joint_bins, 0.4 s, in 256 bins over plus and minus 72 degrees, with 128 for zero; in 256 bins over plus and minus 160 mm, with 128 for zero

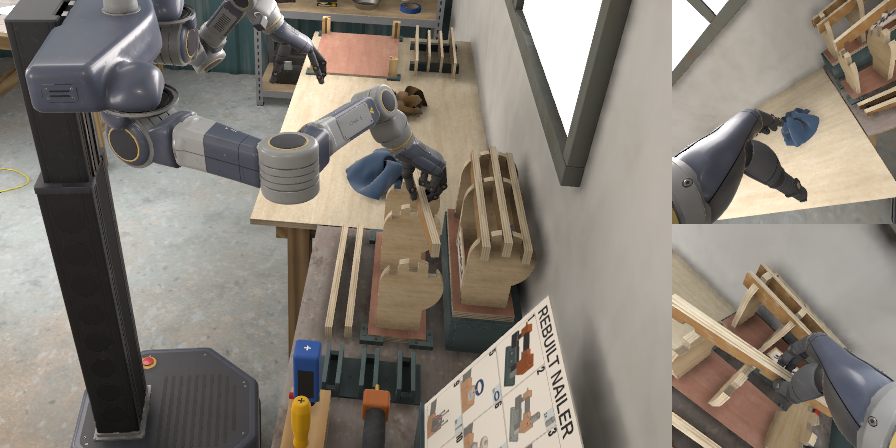R joints 32 95 -94 85 63 -66 61, 605 -124 1030, 0 -1 -100, 100 -2 0, 10, tips 15 34 124, 23 59 125, 6 59 125, -10 43 56, -22 42 51. L joints -104 -66 130 131 69 -107 34, 371 287 1104, 0 0 -100, -100 0 0, 96, tips 15 12 123, 21 -106 124, 4 -106 125, -13 -107 122, -28 -104 102. Torso joints 612. Base. Camera 290 -1307 1816, 10 81 -58, 99 -10 3

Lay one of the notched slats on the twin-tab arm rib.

119 122 124 113 121 127 138 0 128 128 128 128 128 128 128 128 128 128 128 128 128 128 128 128 128 128 128 128 128 128 255 128 128 128 128 128 128 128 128 128 128 128 128 128 128 128 128 128 128 128
